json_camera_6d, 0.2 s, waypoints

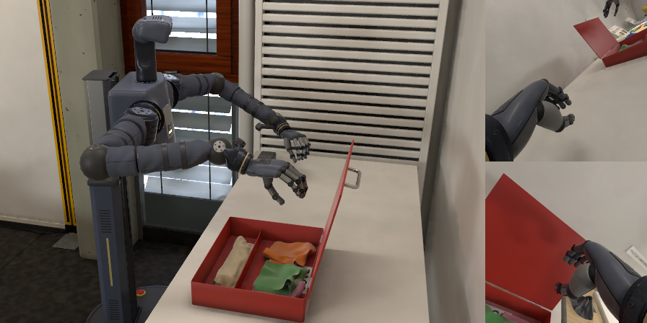R 127 88 1483, 51 84 20, 82 -40 -40, 50, tips 15 15 124, 21 79 125, 4 79 125, -13 80 122, -28 81 110. L 218 -14 2265, 22 95 -20, -47 29 84, 19, tips 15 -30 124, 21 -63 126, 4 -63 125, -13 -64 122, -28 -66 109. Base. Camera 1747, 0 -93 -38
{"right": {"position": [0.127, 0.088, 1.483], "rotation": [0.251, -0.365, 0.897, 0.824, -0.405, -0.396], "gripper": 0.050, "thumb": [0.015, 0.015, 0.124], "index": [0.021, 0.079, 0.125], "middle": [0.004, 0.079, 0.125], "ring": [-0.013, 0.080, 0.122], "little": [-0.028, 0.081, 0.110]}, "left": {"position": [0.218, -0.014, 2.265], "rotation": [-0.856, 0.089, -0.510, -0.468, 0.288, 0.836], "gripper": 0.019, "thumb": [0.015, -0.030, 0.124], "index": [0.021, -0.063, 0.126], "middle": [0.004, -0.063, 0.125], "ring": [-0.013, -0.064, 0.122], "little": [-0.028, -0.066, 0.109]}, "base": [0.000, 0.000, 0.000]}

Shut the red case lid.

{"right": {"position": [0.132, 0.060, 1.457], "rotation": [0.251, -0.364, 0.897, 0.825, -0.405, -0.395], "gripper": 0.050, "thumb": [0.015, 0.015, 0.124], "index": [0.021, 0.079, 0.125], "middle": [0.004, 0.079, 0.125], "ring": [-0.013, 0.080, 0.122], "little": [-0.028, 0.081, 0.109]}, "left": {"position": [0.218, -0.013, 2.265], "rotation": [-0.856, 0.089, -0.510, -0.468, 0.288, 0.836], "gripper": 0.019, "thumb": [0.015, -0.029, 0.124], "index": [0.021, -0.063, 0.126], "middle": [0.004, -0.063, 0.125], "ring": [-0.013, -0.064, 0.121], "little": [-0.028, -0.066, 0.109]}, "base": [0.000, 0.000, 0.000]}
